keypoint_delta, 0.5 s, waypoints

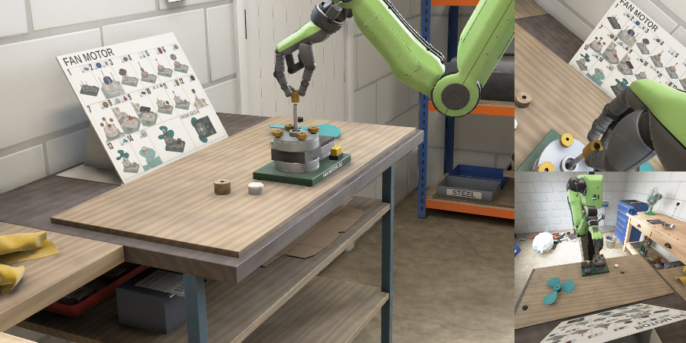R 65 297 1549, 0 100 0, -92 0 39, 9, tips 15 34 124, 24 58 126, 6 58 125, -10 43 56. Base. Camera 491, -1 29 96, 100 4 0

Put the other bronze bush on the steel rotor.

R499505500491499504508499497t502517494i497489496m500493497r500499500 B500500500
